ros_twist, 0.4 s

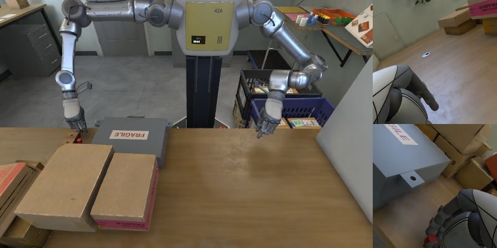R 460 -593 34, 0 0 -100, 96 27 0, 8, tips 17 39 134, 25 65 135, 6 62 135, -11 43 68. L 527 212 94, 13 -23 -96, -98 12 -16, 16, tips 15 -28 134, 16 -73 136, 7 -47 80, -11 -43 72. Base. Camera 1099 -71 682, -72 -3 -69, -3 100 -1

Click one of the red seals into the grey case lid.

right_twist: {linear: {x: 0.000, y: 0.000, z: 0.000}, angular: {x: 0.00, y: 0.00, z: 0.00}}
right_gripper: {position: 0.000}
right_thumb: {thumb_x: 0.000, thumb_y: 0.003, thumb_z: 0.000}
right_index: {index_x: 0.000, index_y: -0.004, index_z: 0.000}
right_middle: {middle_x: 0.000, middle_y: -0.005, middle_z: -0.003}
right_ring: {ring_x: 0.000, ring_y: 0.003, ring_z: -0.010}
left_twist: {linear: {x: 0.000, y: 0.000, z: 0.000}, angular: {x: 0.00, y: 0.00, z: 0.00}}
left_gripper: {position: 0.016}
left_thumb: {thumb_x: 0.000, thumb_y: 0.000, thumb_z: 0.000}
left_index: {index_x: 0.000, index_y: 0.000, index_z: 0.000}
left_middle: {middle_x: 0.000, middle_y: 0.000, middle_z: 0.000}
left_ring: {ring_x: 0.000, ring_y: 0.000, ring_z: 0.000}
cmd_vel: {linear: {x: 0.000, y: 0.000}, angular: {z: 0.000}}
